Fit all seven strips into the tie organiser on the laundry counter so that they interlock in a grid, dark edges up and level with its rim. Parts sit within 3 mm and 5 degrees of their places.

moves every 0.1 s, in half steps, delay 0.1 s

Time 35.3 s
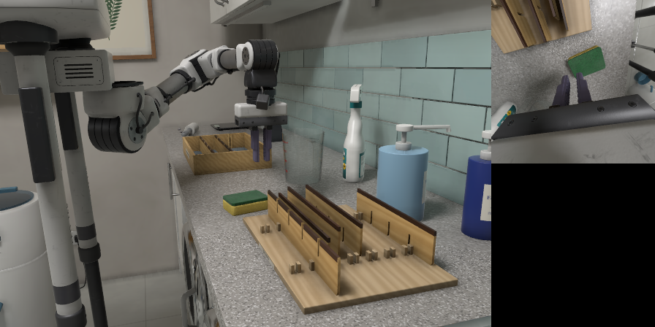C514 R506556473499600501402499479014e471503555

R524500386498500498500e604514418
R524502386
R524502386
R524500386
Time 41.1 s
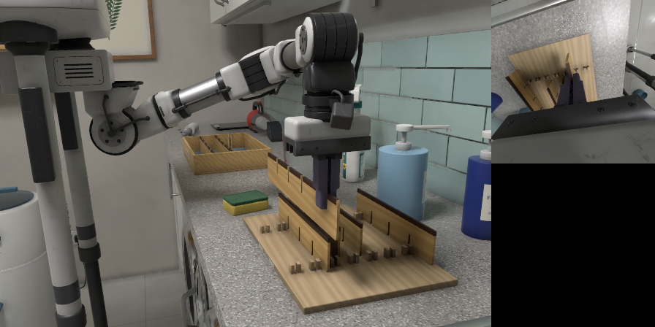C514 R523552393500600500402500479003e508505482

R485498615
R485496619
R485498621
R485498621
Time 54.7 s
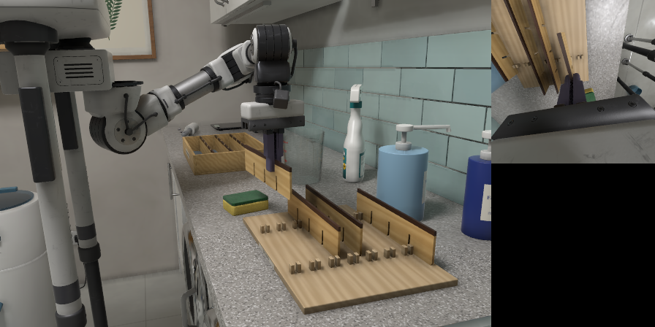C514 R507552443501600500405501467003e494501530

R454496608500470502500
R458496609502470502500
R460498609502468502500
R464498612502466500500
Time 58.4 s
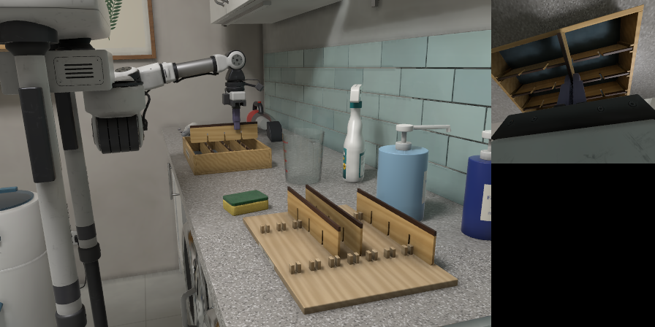C514 R491558602500600500521500402003e407513572

R500538500
R500546500
R500554500
R500552500
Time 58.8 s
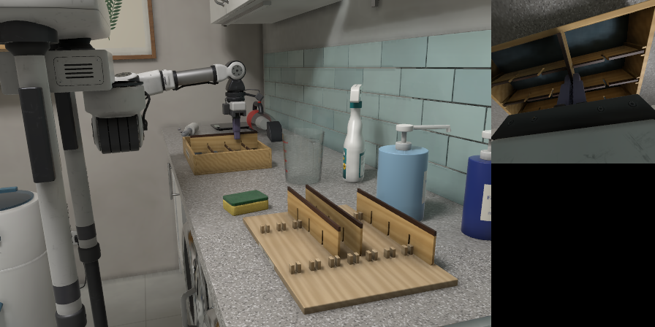C514 R491566602500600500521500402003e406517573

R500542500
R500530500
R500520500
R500512500
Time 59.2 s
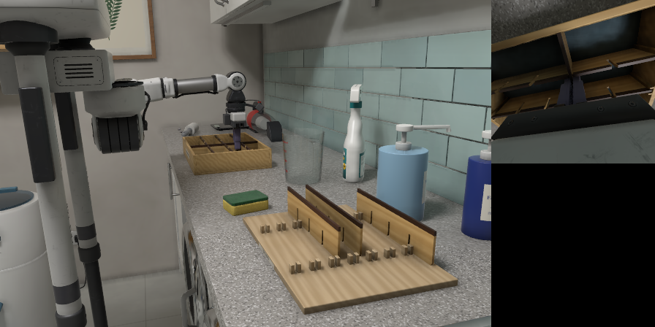C514 R491574602500600500521500402003e406522574

hold
hold
R500508500500500500511
hold
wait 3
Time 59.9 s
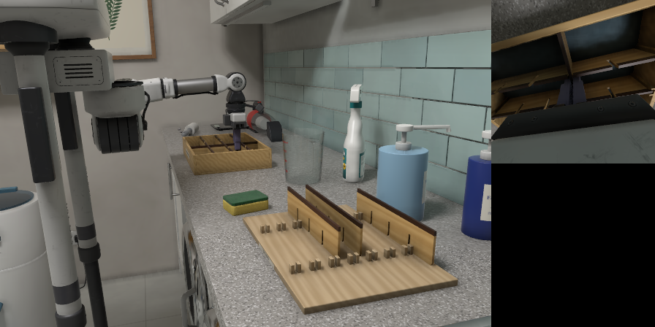C514 R491575602500600500521500402007e406522574

hold
R498490500
R500476500
R500450498
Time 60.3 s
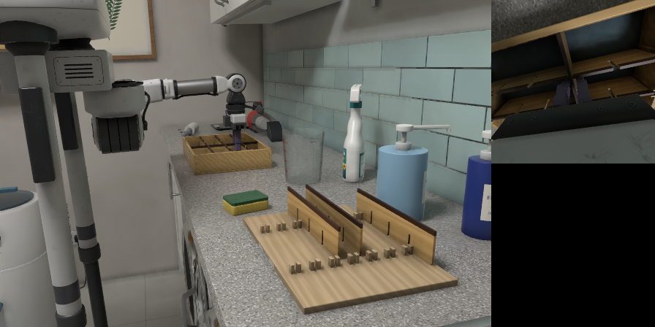C514 R491574602500600500521500402014e405521574

R501420494
R506414473500502500500
R514436435500508500500
R524464405500514500500
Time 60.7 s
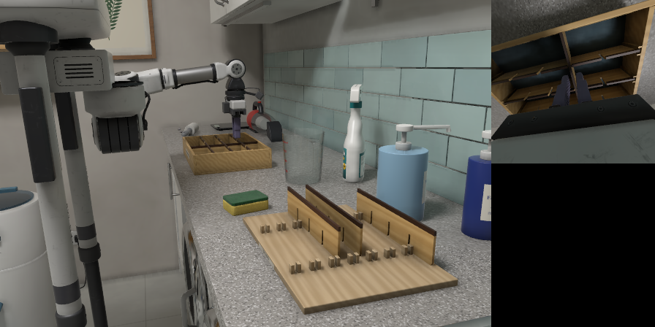C514 R491561600500600500521500402014e406515572

R524482390500520500500
R524492386498524500500
R525496384498526500500
R527496385498528500500
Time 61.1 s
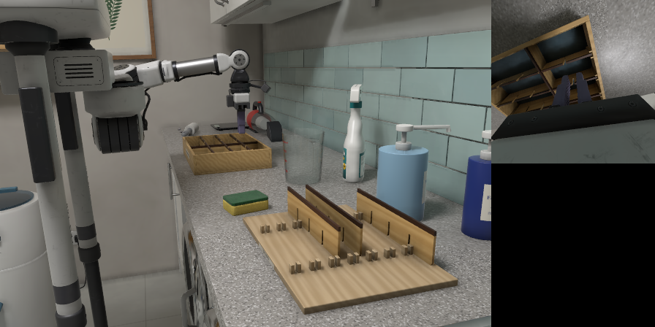C514 R496556579500600501508501400014e407511572

R526498387500530502500
R524498386500534502500
R524500386498534500500
R526500387498536500500
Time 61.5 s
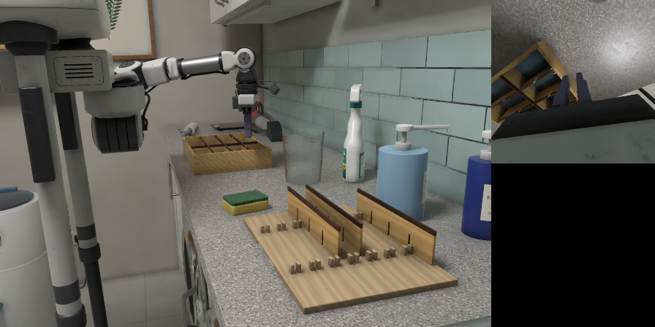C514 R501556556499600501487501401014e413509572

R526500387498536500500
R526500387498538500500
R524500386498538500500
R524500386498538500500
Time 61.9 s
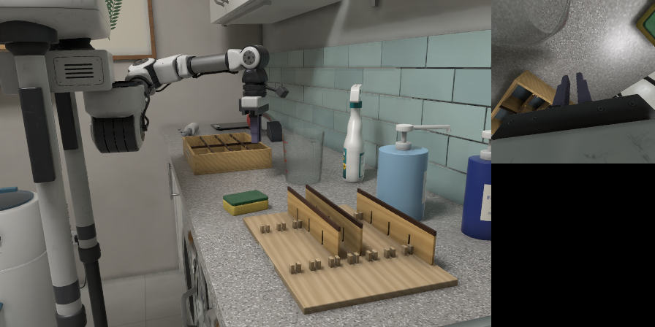C514 R506556533500600501462501407014e425508572

R524500386500538500500
R524500386500538500500
R524500386500540500500
R524500386498538500500
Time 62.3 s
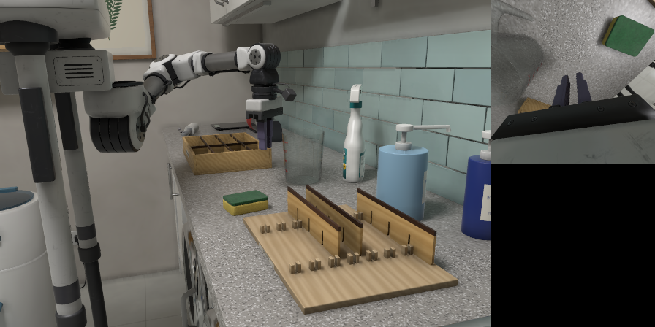C514 R510556510500600501439501421014e443505569

R526500387498538500500
R526500387498536500500
R524500388500536500500
R524502388500534500500
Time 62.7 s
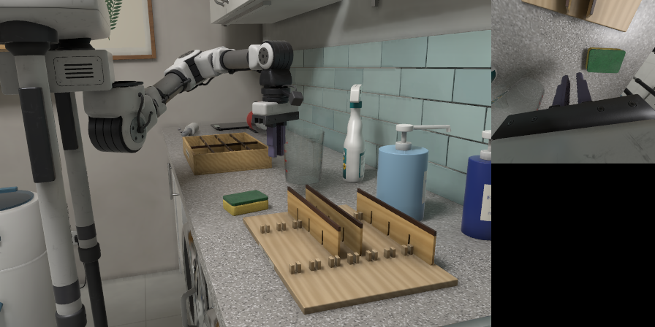C514 R515556487500600500420500440014e463503560

R524502386498532500500
R526504387498530500500
R526506387498528498500
R524506386500526498500
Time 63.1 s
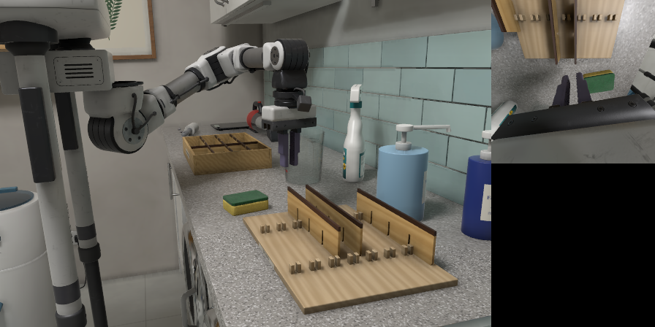C514 R520556464499600500409500459014e482502546

R524506388500524500500
R524508390500520500500
R523510394498514500500
R519510408498508498500
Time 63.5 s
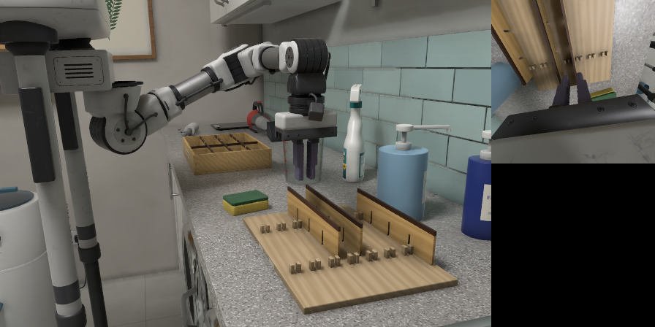C514 R526558439500600501403500477014e499502522

R515508430
R512504453
R506502475
R502502488
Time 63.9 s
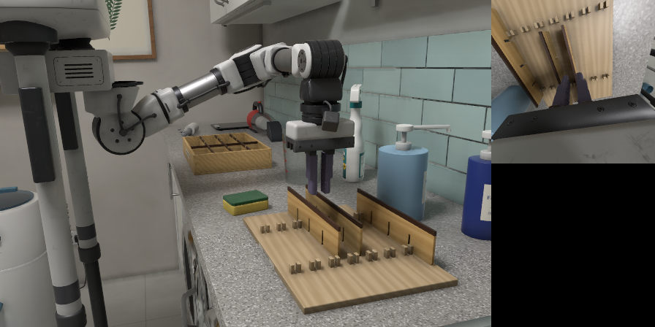C514 R528559426500600500402500479014e503503513

R501500496
hold
hold
R500510500
